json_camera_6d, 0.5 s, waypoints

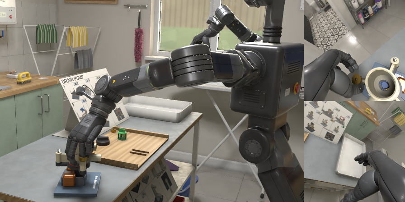R 230 -215 1677, -4 97 23, -79 -17 59, 96, tips 15 -12 123, 21 106 124, 4 106 125, -13 107 122, -28 104 102. L -212 169 1039, -9 93 35, 53 -25 81, 37, tips 17 -18 125, 23 -70 125, 6 -70 126, -10 -40 66, -21 -39 60. Base. Camera 539, 4 -97 -23
{"right": {"position": [0.230, -0.215, 1.677], "rotation": [-0.613, 0.160, -0.774, -0.789, -0.170, 0.590], "gripper": 0.096, "thumb": [0.015, -0.012, 0.123], "index": [0.021, 0.106, 0.124], "middle": [0.004, 0.106, 0.125], "ring": [-0.013, 0.107, 0.122], "little": [-0.028, 0.104, 0.102]}, "left": {"position": [-0.212, 0.169, 1.039], "rotation": [-0.840, -0.262, 0.474, 0.534, -0.249, 0.808], "gripper": 0.037, "thumb": [0.017, -0.018, 0.125], "index": [0.023, -0.070, 0.125], "middle": [0.006, -0.070, 0.126], "ring": [-0.010, -0.040, 0.066], "little": [-0.021, -0.039, 0.060]}, "base": [0.000, 0.000, 0.000]}

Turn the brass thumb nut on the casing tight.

{"right": {"position": [0.230, -0.215, 1.675], "rotation": [-0.613, 0.160, -0.774, -0.789, -0.170, 0.590], "gripper": 0.096, "thumb": [0.015, -0.012, 0.123], "index": [0.021, 0.106, 0.124], "middle": [0.004, 0.106, 0.125], "ring": [-0.013, 0.107, 0.122], "little": [-0.028, 0.104, 0.102]}, "left": {"position": [-0.212, 0.175, 1.016], "rotation": [-0.841, -0.264, 0.473, 0.533, -0.250, 0.808], "gripper": 0.021, "thumb": [0.015, -0.025, 0.124], "index": [0.023, -0.069, 0.125], "middle": [0.006, -0.070, 0.126], "ring": [-0.010, -0.041, 0.066], "little": [-0.021, -0.039, 0.060]}, "base": [0.000, 0.000, 0.000]}
